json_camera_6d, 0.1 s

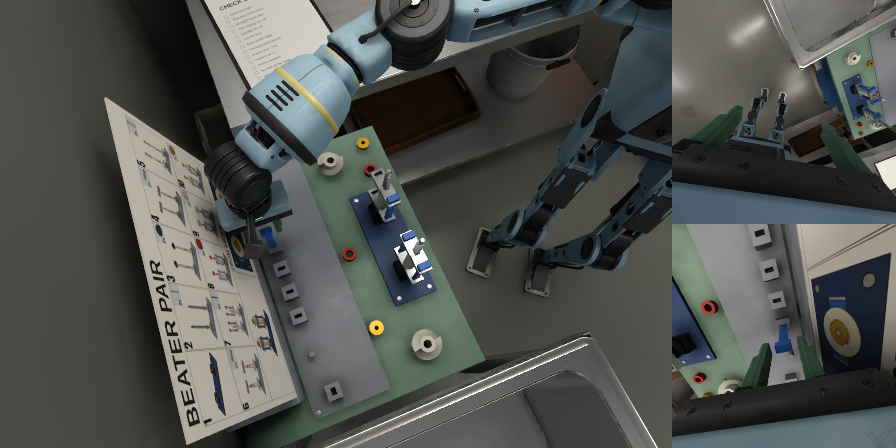R -130 10 774, 2 37 93, -94 33 -11, 36. L 488 27 380, 2 34 94, -94 -32 13, 110. Base. Camera 1629, -1 -34 -94
{"right": {"position": [-0.130, 0.010, 0.774], "rotation": [0.352, 0.865, -0.357, -0.936, 0.334, -0.113], "gripper": 0.036}, "left": {"position": [0.488, 0.027, 0.380], "rotation": [-0.343, 0.886, -0.312, -0.939, -0.317, 0.131], "gripper": 0.110}, "base": [0.000, 0.000, 0.000]}

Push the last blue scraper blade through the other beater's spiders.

{"right": {"position": [-0.130, 0.010, 0.774], "rotation": [0.353, 0.865, -0.357, -0.936, 0.334, -0.114], "gripper": 0.000}, "left": {"position": [0.488, 0.027, 0.380], "rotation": [-0.343, 0.886, -0.311, -0.939, -0.317, 0.131], "gripper": 0.110}, "base": [0.000, 0.000, 0.000]}
